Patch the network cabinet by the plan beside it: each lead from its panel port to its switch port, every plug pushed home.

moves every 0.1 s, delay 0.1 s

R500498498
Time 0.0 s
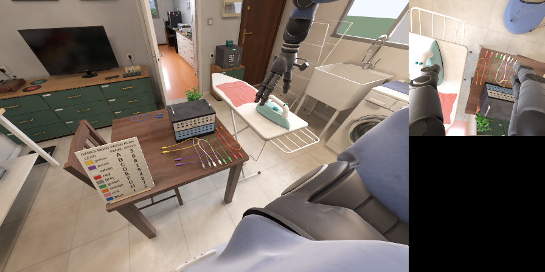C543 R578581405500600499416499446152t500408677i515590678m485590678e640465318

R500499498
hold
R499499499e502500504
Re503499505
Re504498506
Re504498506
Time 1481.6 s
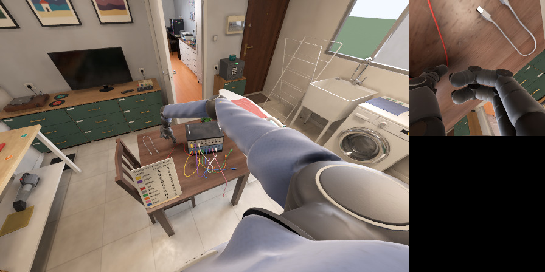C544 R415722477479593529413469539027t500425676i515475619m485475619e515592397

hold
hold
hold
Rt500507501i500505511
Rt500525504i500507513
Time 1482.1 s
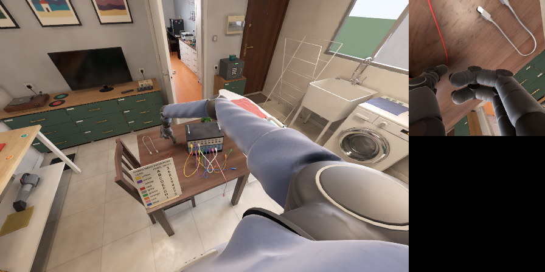C543 R415722477479593529413469539027t500425676i515475619m485475619e515592397

Rt500525504i500507513
Rt500525502i500508512
Rt500517500i500509512
Rt500512499i500510512
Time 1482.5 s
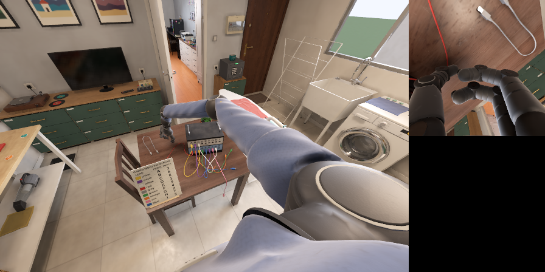C544 R415722477479593529413469539003t500453680i515483635m485475619e515592397

Rt500508499i500510511
Rt500505499i500507509
Rt500504498i500505507
Ri500503506
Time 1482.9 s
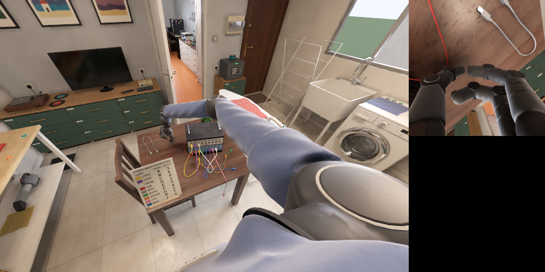C543 R415722477479593529413469539000t500464678i515494649m485475619e515592397

Rt500503498i500503506
Rt500503498i500503506
Rt500503498i500503506
Rt500503498i500503505
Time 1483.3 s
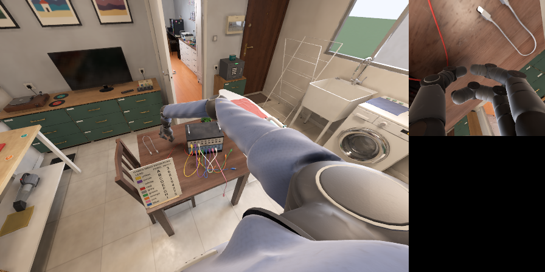C543 R415722477479593529413469539000t500468676i515498656m485475619e515592397

Rt500503498i500504505
R500497498t500504498i500504505
Rt500504498i500504505
Rt500504498i500503505
Rt500503498i500503505
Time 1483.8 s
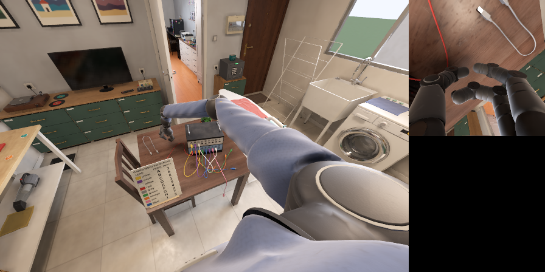C543 R415722477479593529413469539000t500473673i515503664m485475619e515592397

Rt500503497i500503504
R500492494499501500500t500504497i500504505
R501480487496503502500t500504497i500504504e507491504
R502479477492507505500i500504504e517494505
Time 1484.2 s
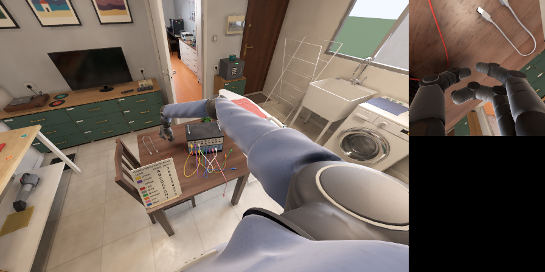C544 R415720476479594528414469540000t500478669i515507670m485475619e518590398

R504493467486512508500i500505504e519506502
R504508460482515509500i500505504e517518498
R504512459480516509500i500505504e516522496
R503512457479515508500t500500501i500504504
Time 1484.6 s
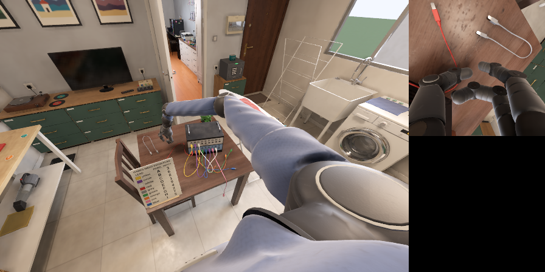C543 R416718462472595513426470561000t500480668i515513675m485475619e528594399

R504512457479515507500
R504512456479515506500
R505513457479514504500
R504515463483511503500
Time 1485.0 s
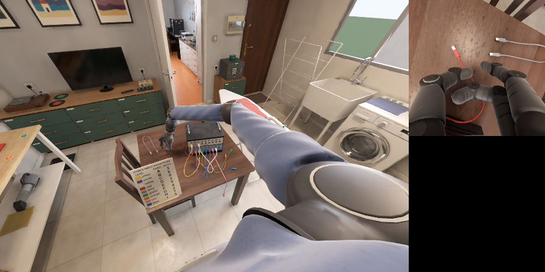C543 R418724444464593493445485582000t500480669i515516678m485475619e536604396

R501521473490506502500
R501519484495502501500e494513494
R500510492e492505497
R500501497
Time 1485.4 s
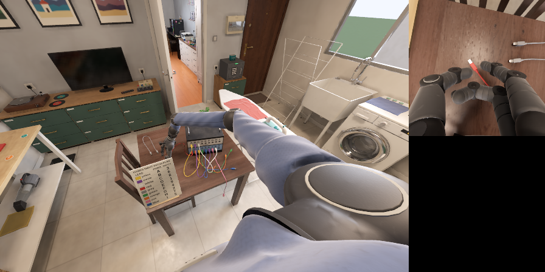C543 R418731434461591483452496587000t500480669i515516678m485475619e536609394

hold
hold
hold
hold
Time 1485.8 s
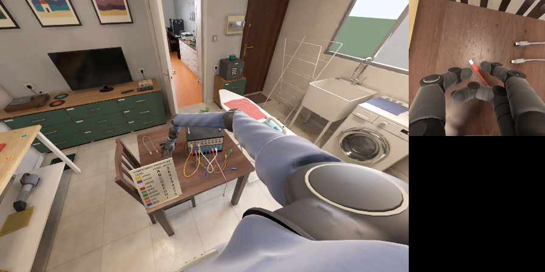C543 R419732434461591483452496587000t500480669i515516678m485475619e536609394

R498515498500495500500
R497529498500491499500
R498527497500493499500
R499515499
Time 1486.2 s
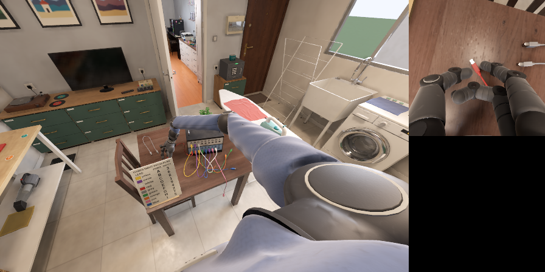C543 R418741434464591479444497583000t500480669i515516678m485475619e527612392

R501506498500500500500
R500501496
R500499496
R499499497
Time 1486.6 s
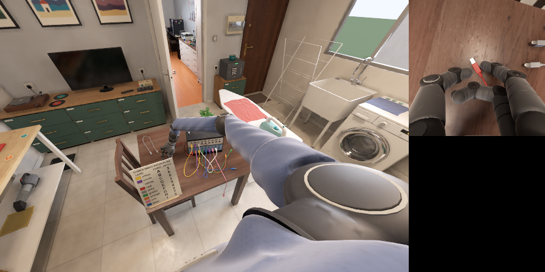C543 R418743433464591479444497583000t500480669i515516678m485475619e526614391

hold
hold
R500498498
hold
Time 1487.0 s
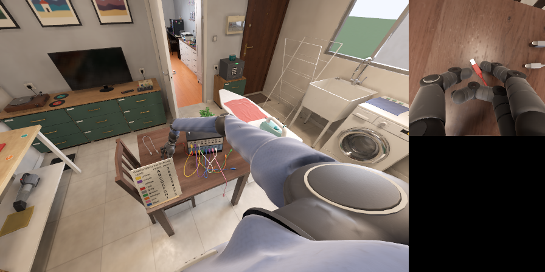C543 R418743433464591479444497583000t500480669i515516678m485475619e527614391

hold
hold
R500500498
R500502498
hold
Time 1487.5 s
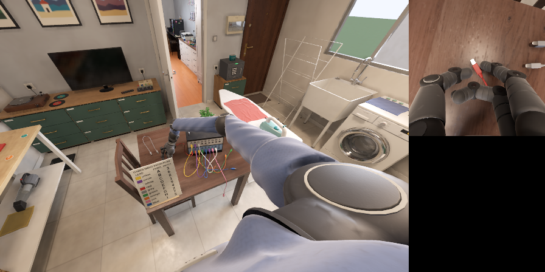C543 R418744433464591479444497583000t500480669i515516678m485475619e526614391

R500500499t500501498
Rt500500497
Rt500499497i500501499
Rt500500499
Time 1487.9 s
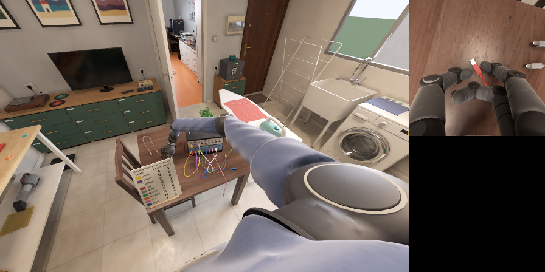C543 R418744433463591479444497583000t500480667i515516678m485475619e526614391

R500500499t500500501i500503500
R500501499t500500502i500503501
Rt500500502i500503502
Ri500504503
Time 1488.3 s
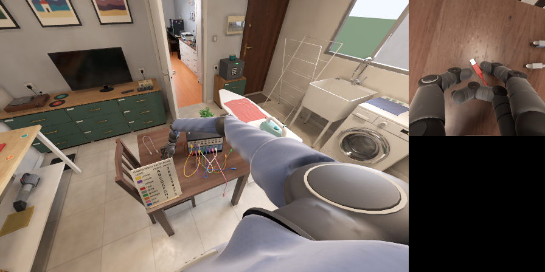C543 R418744433463591479444496583000t500480667i515516677m485475619e526614391

Rt500501499i500503503
Rt500502497i500502503
R500501498t500509498i500496502
R500501498500500500500t500507500i500482492
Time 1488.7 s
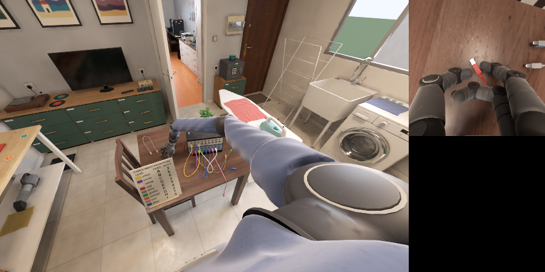C543 R418744434463591479444496583000t500483665i515515678m485475619e526614391

Rt500504502
Rt500502502
Rt500506499
Rt500509496
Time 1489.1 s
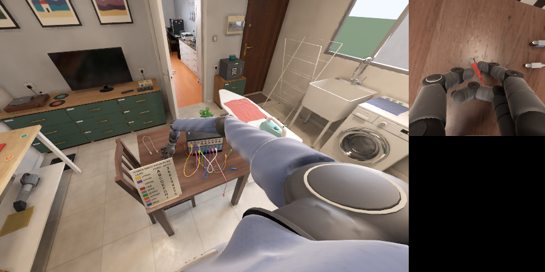C543 R418744434463590479444496583000t500485668i515509676m485475619e526614391

Rt500512494
hold
Rt500512494
hold
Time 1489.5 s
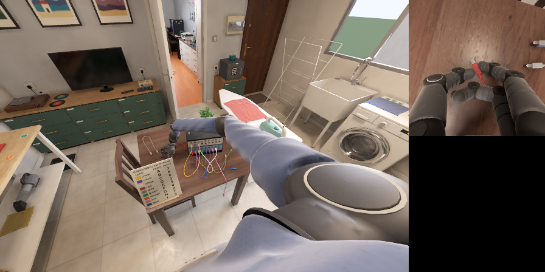C543 R418744433463590479444496583000t500487667i515511676m485475619e526614391

hold
R499497499501501500500
R498493499501502500500
R497485501500504500500
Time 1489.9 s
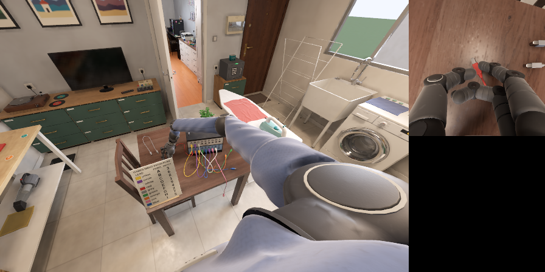C543 R417743433463591480445496584000t500488667i515512676m485475619e527614391

R497477502500506500500
R496471505500508500500e508489506
R494470507500509500500
R494472510500514500500
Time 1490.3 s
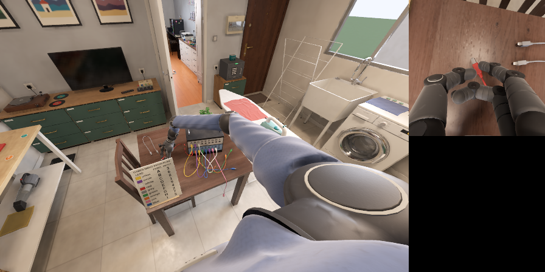C543 R415733436461591484455496589000t500488667i515512676m485475619e533610393

R494476510500520500500
R494477512500525501500
R495479513500527501500
R494480514500527500500e508503499
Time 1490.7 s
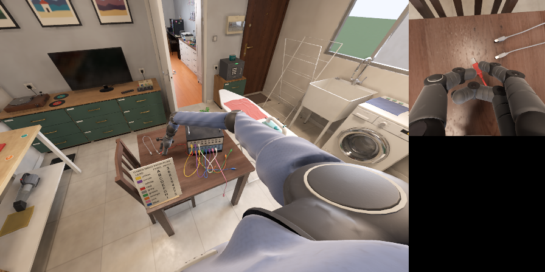C543 R413724442457590498487496599000t500488667i515512676m485475619e540611393

R493480515500527500500e502502500
R492482516501527500500e498504498
R493485517501528500500e494508496
R493490518501529500500e490521489
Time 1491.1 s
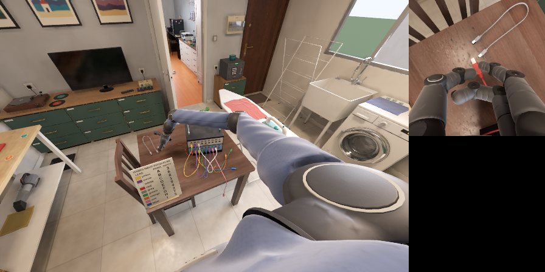C543 R410717450460591514527497596000t500488667i515512676m485475619e541612393

R495497519501529500500e484534483
R497506519501528500500e479538479
R498512519501527500500e476536478
R499517519501526500500e473534477
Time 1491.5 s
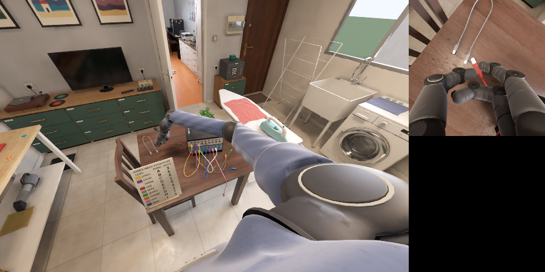C543 R409718459469591529563497577000t500488667i515512676m485475619e534626385

R500519518501525499500e470532475
R501519517501525499500e468528475
R500520516502525499500e467524476
R501522517502523499500e467519478
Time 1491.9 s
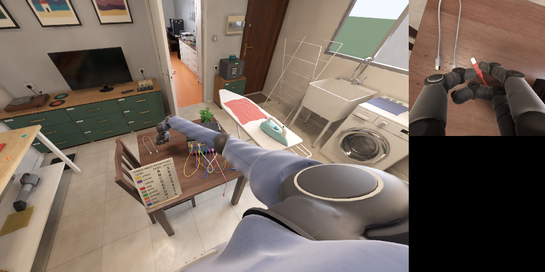C543 R409726468481591537587497549000t500488667i515512676m485475619e522638375

R502522516502519499500e469514481
R504523516502516500500e471509484
R504524514502513500500e472505487
R501523512502509499500e469500490
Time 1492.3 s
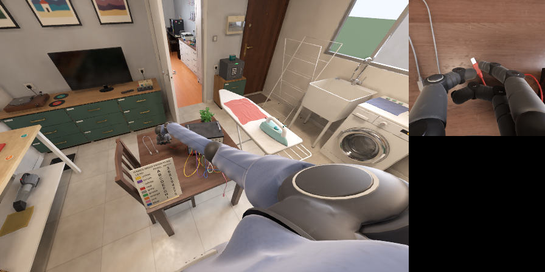C543 R411737476491591540596498527000t500488667i515512676m485475619e510643369

R497520510502505499500e469495493
R496512506e476494495
R498506503e484495496
R500501500e488497497
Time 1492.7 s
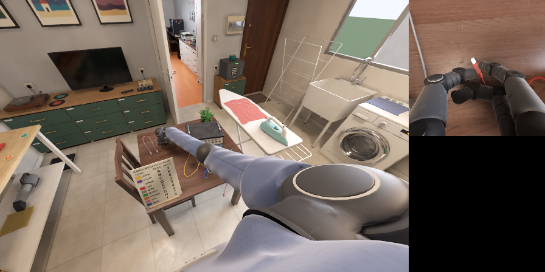C543 R410743480494591541598497522000t500488667i515512676m485475619e502642366

R500500499501500500500e490497498
hold
hold
hold
R500497496501500500500
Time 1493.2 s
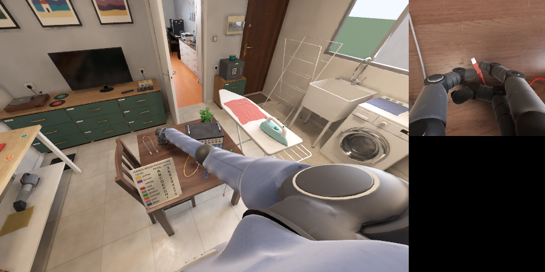C543 R410743481494590542598497522000t500488667i515512676m485475619e501643365

R500494494502500501500e504508494
R501488490503499502500e514519488
R502481486503499503500e520525484
R503476482504499504500e526528481
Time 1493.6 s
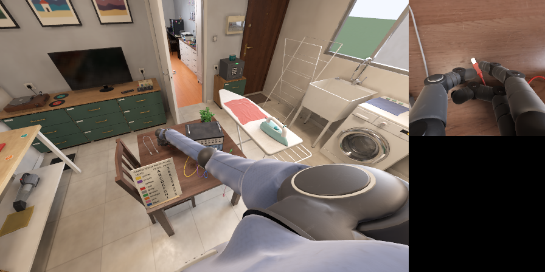C543 R411740478492589544598498522000t500488667i515512676m485475619e509651360

R502473480505499505500
R502473479506499505500
R502473480506499505500
R502474479505498505500
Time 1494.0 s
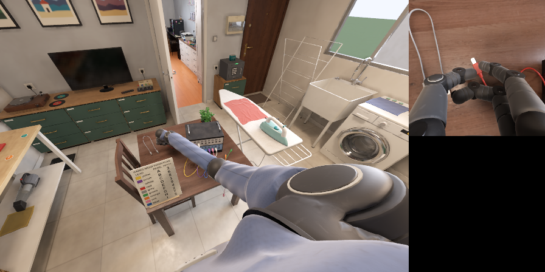C543 R411729470485585550597503523000t500488667i515512676m485475619e522662353

R502473479505498505500
R503473479505498505500e527510491
R503474479506498506500e527510491
R504473480506498506500e523514484
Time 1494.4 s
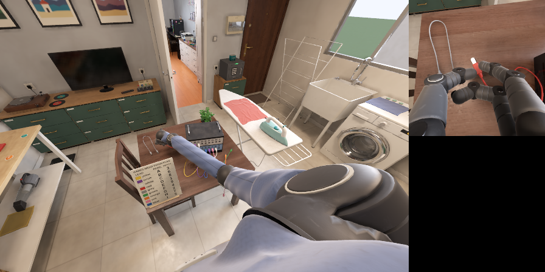C543 R412718461477580556596509526000t500488667i515512676m485475619e535667348

R504474479506498507500e520515480
R504473479506498507500e523511485
R504474479507498507500e527507490
R504474480507498507500e527505492
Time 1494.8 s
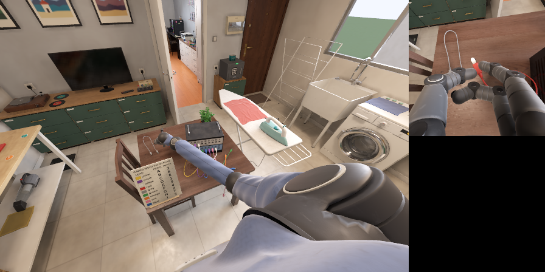C543 R414707453468573561594516530000t500488667i515512676m485475619e545673341

R504476481506498507500e526504493
R502483488504498505500e516502496
Re505501499
R499498499501500500500
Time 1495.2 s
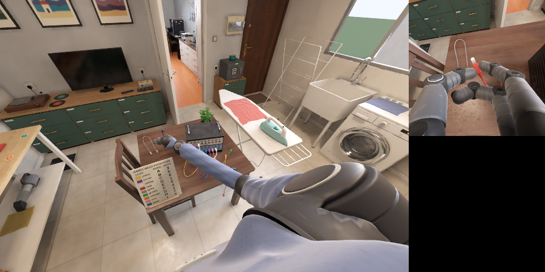C543 R415700447461565565592522533000t500488667i515512676m485475619e552674340

R499499499
R499498498
R500497497
R501492495501499501500
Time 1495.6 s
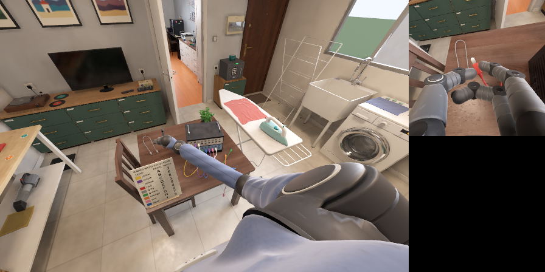C543 R415700447461565565592521533000t500488667i515512676m485475619e553673340

R502486493502499502500
R504480490502498502500
R505474487503498503500
R505471485503498504500e513501495
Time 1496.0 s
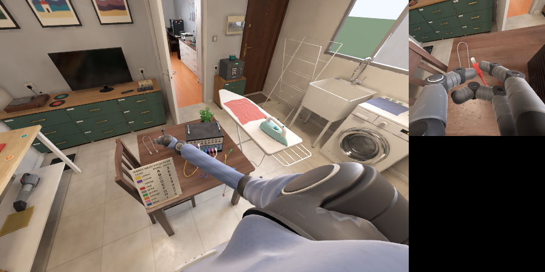C543 R417693444458563566591523536000t500488667i515512676m485475619e557674337

R505471485503498504500e513501496
R505471486503497503500e512501495
R505471486503497504500e511502494
R504470486503498504500e510502495
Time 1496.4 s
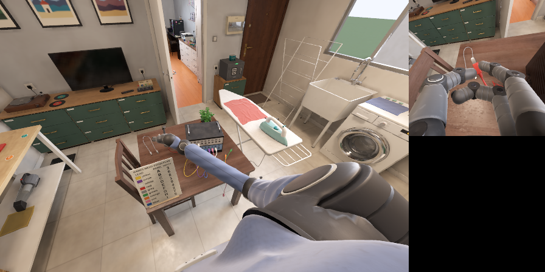C543 R419681439452557567588526540000t500488667i515512676m485475619e562675336

R504471486503498504500e509502495
R504471486503497503500e507501495
R504470487502497503500e505501495
R504470487502498503500e503502496
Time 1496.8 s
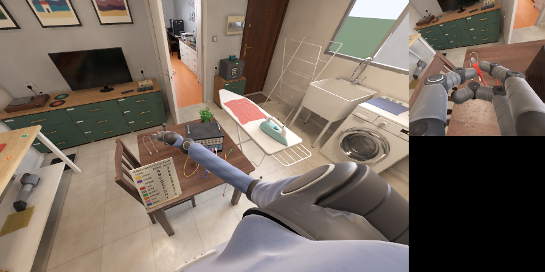C543 R420669433447552567585529544000t500488667i515512676m485475619e566675334

R503470487502498503500e502502497
R503472488502498502500e499503496
R502476490501498502500e491507489
R501484492501499501500e487510484
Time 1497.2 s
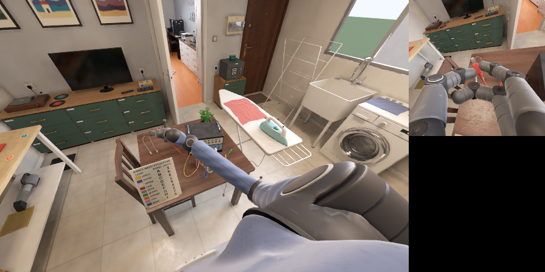C543 R422657429443548567582531547000t500488667i515512676m485475619e565677331

R500490494501499501500e487509485
R500494497e493505492
hold
hold
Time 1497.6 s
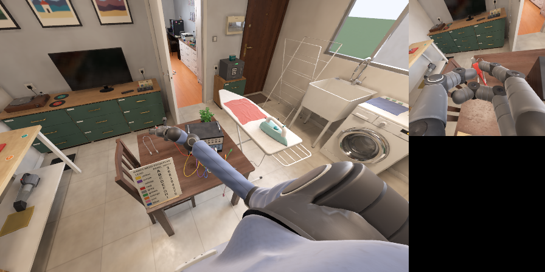C543 R422654427442547566581532549000t500488667i515512676m485475619e562680327

hold
hold
hold
R498498497
hold
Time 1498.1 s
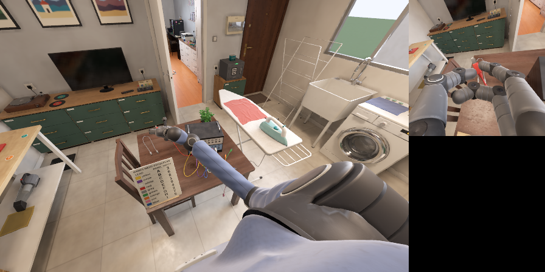C543 R422654427442547566581532549000t500488667i515512676m485475619e562680327

R499499498
hold
hold
R502501498500500499500
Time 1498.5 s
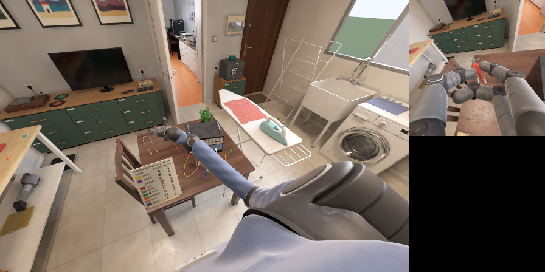C543 R422654427442547566581532549000t500488667i515512676m485475619e562680327

R504505497499499498500
R508511496498498497500
R511517495498497496500
R515521495497496495500e493510479
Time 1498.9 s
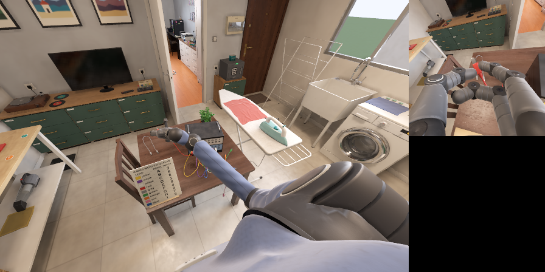C543 R425659426442551564581530550000t500488667i515512676m485475619e563681324

R516525495497495494500e488512476
R516528494496495494500e495508484
R515527496496495494500
R514528498496496493500
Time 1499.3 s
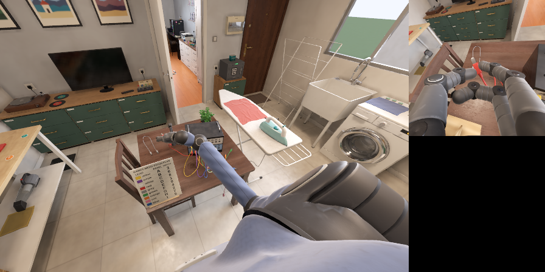C543 R432671425442558557580526555000t500488667i515512676m485475619e562684317

R512530499497497493500e494503493
R509530500497498493500e484506488
R506530501496499492500
R504530503496499492500
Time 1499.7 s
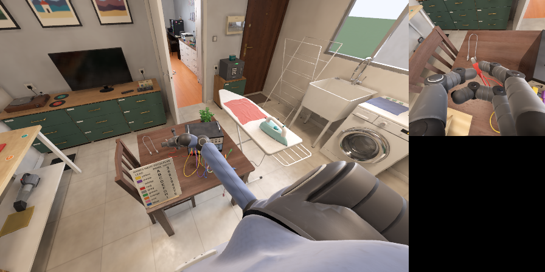C543 R436684425447567552580520556000t500488667i515512676m485475619e558686313

R505530505497499492500
R505531505497499492500
R504530504497500493500e500496509
R503530504497500493500e499495511
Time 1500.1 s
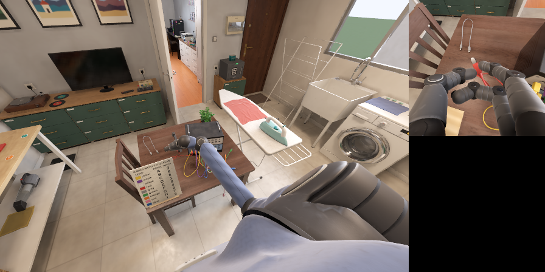C543 R438698427453574548581514557000t500488667i515512676m485475619e558685316

R502530505497499492500e497495512
R500530507497500493500e495495513
R497529509497501494500e495494515
R495528511497502494500
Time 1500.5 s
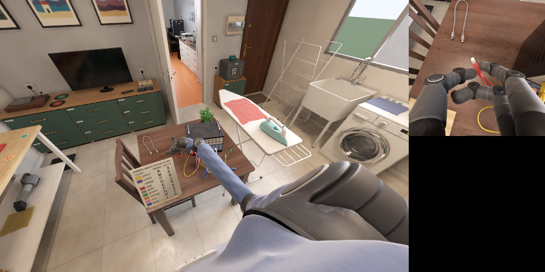C543 R439712431461581545582509556000t500488667i515512676m485475619e557683321

R493527512498502494500
R492526513498503494500
R492527513498503494500
R490525515498503495500e485490522
